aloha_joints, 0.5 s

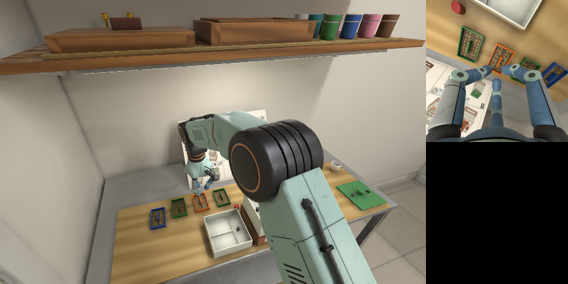R joints -10 34 74 -6 63 -73, 566 88 106, 0 -7 -100, 7 100 -7, 22, tips 0 -19 146, 16 9 146, -17 9 147. Torso joints 235. Base. Head -16 34. Camera 60 186 662, 80 -23 -56, -28 -96 0
[-0.180, 0.594, 1.297, -0.105, 1.102, -1.278, 0.15, 0.000, -0.019, 0.146, 0.016, 0.009, 0.146, -0.017, 0.009, 0.147, 0.235, 0.000, 0.000, 0.000, -0.279, 0.595]

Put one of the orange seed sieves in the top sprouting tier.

[-0.196, 0.620, 1.278, -0.111, 1.091, -1.337, 0.15, 0.000, -0.019, 0.146, 0.016, 0.009, 0.146, -0.017, 0.009, 0.147, 0.235, 0.000, 0.000, 0.000, -0.279, 0.595]
